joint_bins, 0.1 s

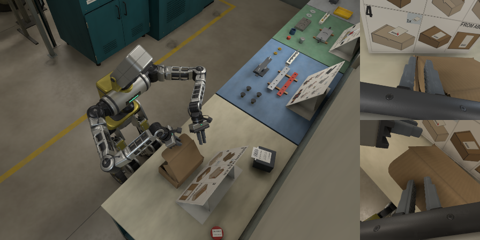R joints 81 30 -59 106 -101 83 17, 475 -16 216, 34 48 -81, 82 -58 0, 16. L joints 93 43 -87 105 -114 58 57, 562 96 174, 62 -33 -71, -28 -94 20, 16. Torso joints 379. Base. Camera 877 -606 1444, -33 47 -82, 77 64 6

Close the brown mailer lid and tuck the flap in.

128 128 128 128 128 128 128 37 126 119 131 108 149 127 105 38 128 128 128 128
